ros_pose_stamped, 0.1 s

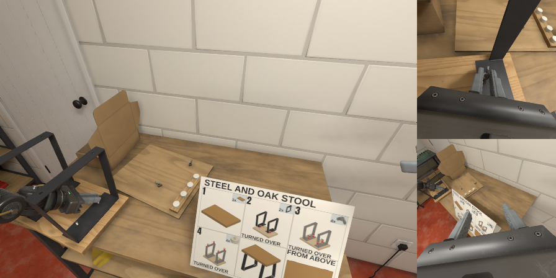R 482 -318 471, 58 58 -57, 71 -70 0, 70. L 544 545 59, 63 -38 -68, -52 -86 0, 15. Base. Camera 136 16 727, 78 14 -60, 18 -98 0
right_pose: {position: {x: 0.4818, y: -0.3182, z: 0.4710}, orientation: {x: -0.818, y: -0.341, z: -0.427, w: 0.177}}
right_gripper: {position: 0.0698}
left_pose: {position: {x: 0.5443, y: 0.5452, z: 0.0586}, orientation: {x: 0.882, y: -0.245, z: 0.387, w: 0.108}}
left_gripper: {position: 0.0147}
base: {forward: 0.0000, left: 0.0000, turn_left: 0.000}

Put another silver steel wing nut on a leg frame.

left_pose: {position: {x: 0.5444, y: 0.5452, z: 0.0534}, orientation: {x: 0.882, y: -0.245, z: 0.387, w: 0.108}}
left_gripper: {position: 0.0000}
base: {forward: -0.0002, left: 0.0000, turn_left: 0.000}
